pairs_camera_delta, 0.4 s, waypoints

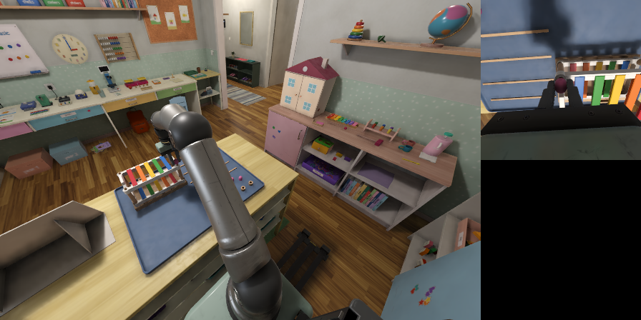R -325 4 816, 0 75 67, -74 45 -50, 21. Base. Camera 733, 0 -74 -67

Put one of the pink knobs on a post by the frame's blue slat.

position x=+0 y=+5 z=+4 grip=-21 | base forward=+0 left=+0 turn_left=+0.0
